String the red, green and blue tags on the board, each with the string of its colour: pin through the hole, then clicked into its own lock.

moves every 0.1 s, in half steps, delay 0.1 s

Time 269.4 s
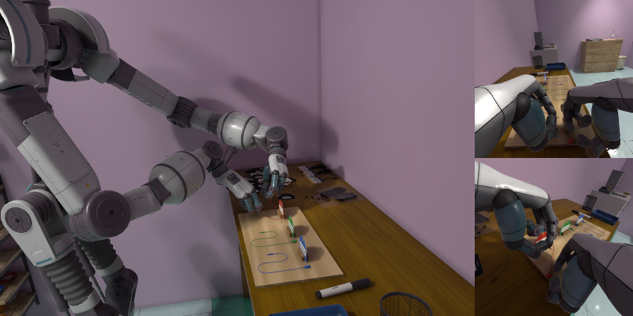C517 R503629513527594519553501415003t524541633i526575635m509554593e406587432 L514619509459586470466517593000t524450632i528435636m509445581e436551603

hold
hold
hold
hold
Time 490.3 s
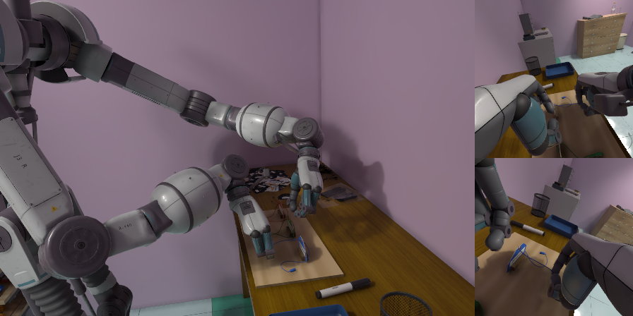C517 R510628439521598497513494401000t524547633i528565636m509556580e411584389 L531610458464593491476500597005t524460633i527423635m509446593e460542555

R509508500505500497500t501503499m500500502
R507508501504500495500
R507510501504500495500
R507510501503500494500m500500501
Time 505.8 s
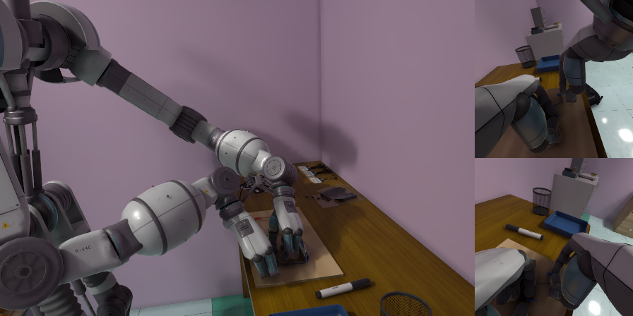C517 R510629425530594517523510403000t524548634i528567636m509555581e398583369 L515634441470594483459503591000t525456632i527429635m509446593e449556554

Lt499497501i501504500
hold
Lt498497501
R502500499 Lt499497501
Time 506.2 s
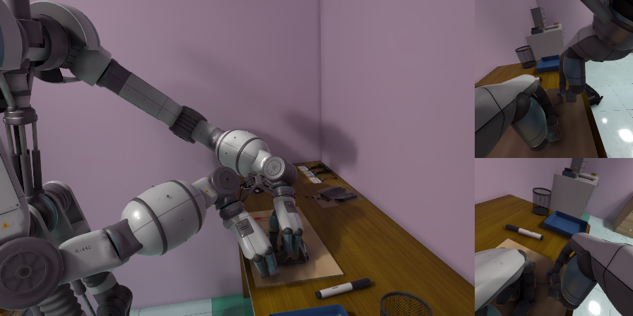C517 R510629425530594517523510403000t524548634i528567636m509555581e398583369 L515634441470594483459503591000t526453633i528434636m509446593e449556554

hold
Lt499497500
Lt499500499i500503498
Lt500497498i501506497m500500497
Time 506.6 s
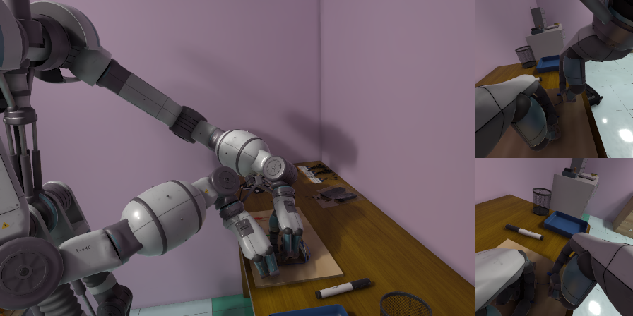C517 R510629425530594517523510403000t524548634i528567636m509555581e398583369 L515634441470594483459503591000t525451633i528434636m509446593e449556554

Lt500494497i502509495m500501496
Lt500493497
Li501508495m500500496
Lm500500496
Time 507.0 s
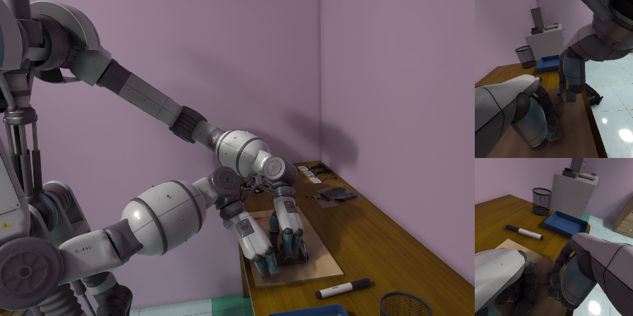C517 R510629425530594517523510403000t524548634i528567636m509555581e398583369 L515634440470594483459503591000t526452632i529435636m509447589e449556554

Lm500500496
L500504500m500500496
L500502500
L502498499497504499500m500500496
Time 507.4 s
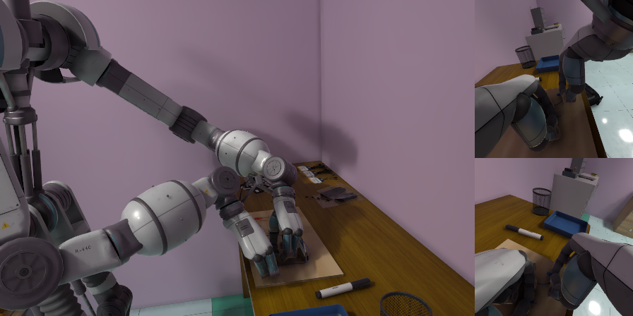C517 R510629425530594517523510403000t524548634i528567636m509555581e398583369 L515634440470594483459503591000t525452632i528435636m509446584e449556554

L502494499496508497500
L503496496490516494500t500494498i501507496m500499497
L503498494486524491500t501497499i501505497m500499498
L502504495486522491500m500498498
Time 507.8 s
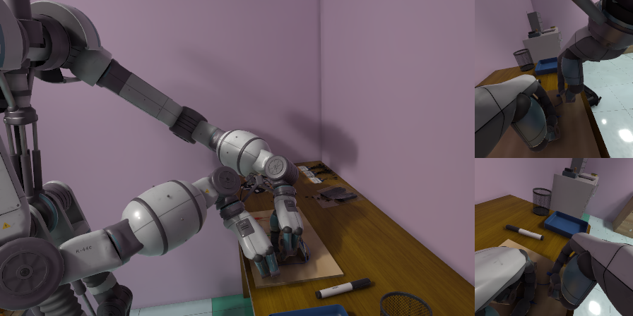C517 R510629425530594517523510403000t524548634i528567636m509555581e398583369 L515633440471594482465507593000t525452632i528435636m509446580e448557553

L502502495490516494500t501496499
L502502499496510497500i501506496
L499500498i501505497e505494497
L500500500500500500500t500497499i500504497
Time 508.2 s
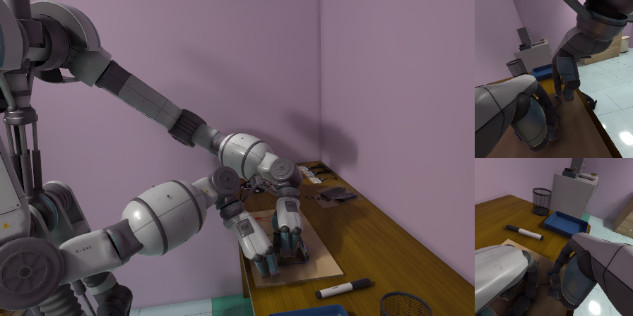C517 R510629425530594517523510403000t524548634i528567636m509555581e398583369 L516633439473594479478516596000t525452633i528435636m509444579e448559549

Lm500500501
hold
R496502509501502502500
R492502518499504503500
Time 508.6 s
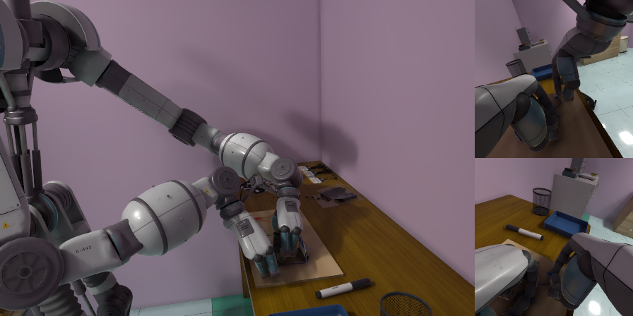C517 R510629425530594517523510403000t524548634i528567636m509555581e398583369 L516633439473594479478516596000t525452633i528435636m509444579e449558549

R486504528497506504500
R485504535498508505500e509508529
R486504537500508504500e511506528
R491504530t500505497i500497499
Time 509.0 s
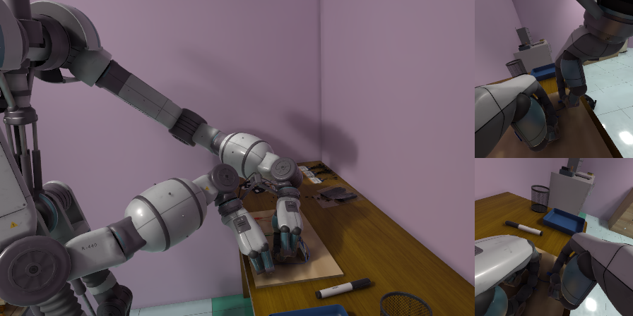C517 R508629429528595516520510403000t524548634i528567636m509555581e399584374 L516633439473594479478516596000t525452633i528435636m509444579e449558549

R493506524499502503500
R494504519
R498502517t501504498m500500501
R500504516
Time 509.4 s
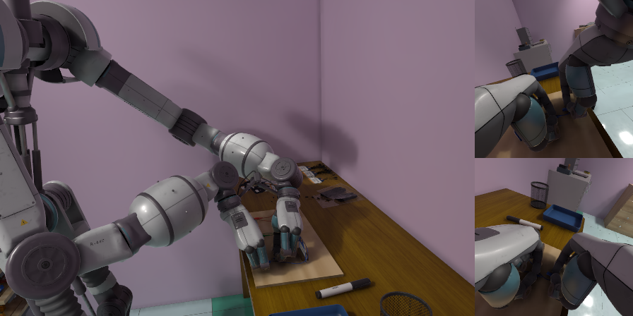C517 R506630436527595514517510402000t524548633i527567636m509555581e400585379 L516633439473594479478516596000t525452633i528435636m509444579e449558549

R499504514
R498502510
hold
hold
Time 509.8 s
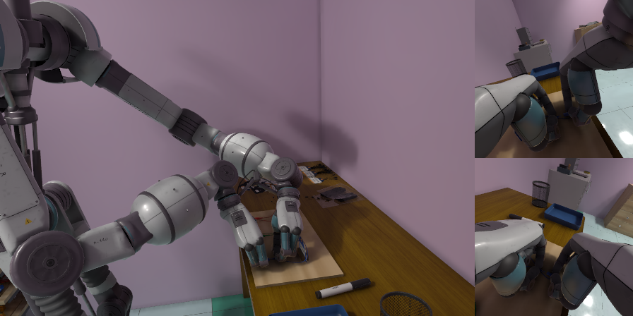C517 R506631439527595514517510402000t524548633i527567636m509555582e400586381 L516633439473594479478516596000t525452633i528435636m509444579e449558549

hold
L498502501
R503500501
L497500499
R503500501 L497500499
hold
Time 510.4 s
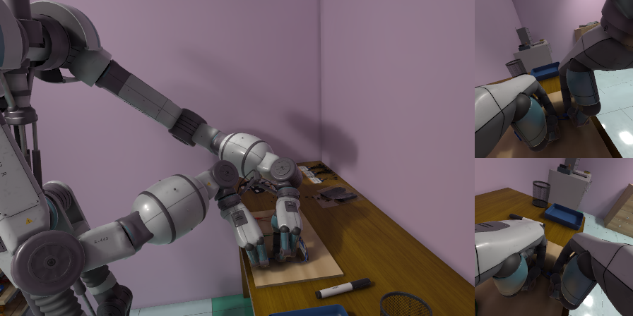C517 R506631439527595514517510402000t524548633i527567636m509555582e401586381 L515633439473594479478516596000t525452633i528435636m509444579e448558550

hold
hold
R502500499 L498502501
hold
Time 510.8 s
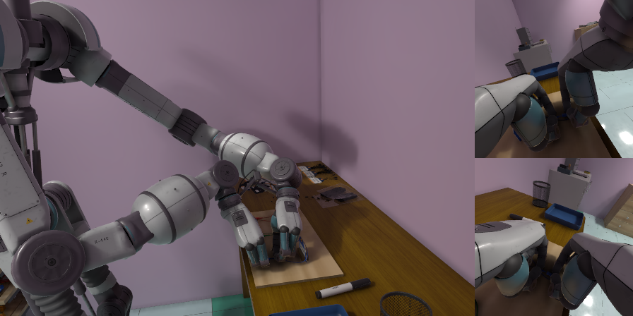C517 R506631439527595514517510402000t524548633i527567636m509555582e401586381 L515633439473594479478516596000t525452633i528435636m509444579e448558550

L497500499
R502502499 Lt501497499i501504498
Ri501496498 Li501505498
Rt501505498m500501499 Lt501496498i501506497
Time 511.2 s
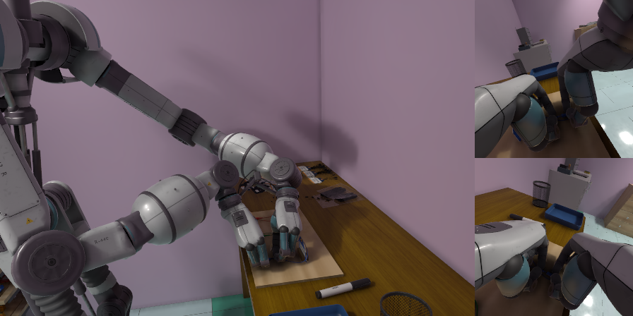C517 R506631439527595515517510402000t524548633i527567636m509555582e401586381 L515633439473594479478516596000t525452633i528435636m509444579e448558550

Ri501495497m500501498 L498502501i501505497m500500499
Rt501506497i501494497 Li501505497
Rt501507496i501493496m500500498 Lt502493497i502508496m500501500
Lt503487494i503513492m500500502
